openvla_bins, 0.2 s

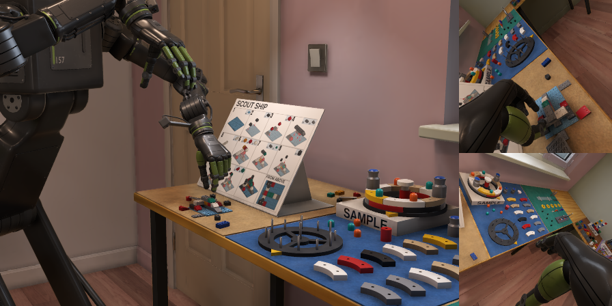R -132 -148 1251, 1 98 17, 91 7 -41, 96, tips 15 -12 123, 21 106 124, 4 106 125, -13 107 122, -28 104 102. L -52 88 1565, 1 98 17, -54 -14 83, 11, tips 15 -28 124, 15 -65 125, 6 -44 74, -10 -40 66, -21 -39 59. Base. Camera 416, -1 -98 -17

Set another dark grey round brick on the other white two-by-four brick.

128 128 128 128 128 128 255 128 128 128 128 128 128 128 128 128 128 128 128 128 128 128 132 133 100 128 144 131 31 128 128 128 128 128 128 128 128 128 128 128 128 128 128 128 128 128 128
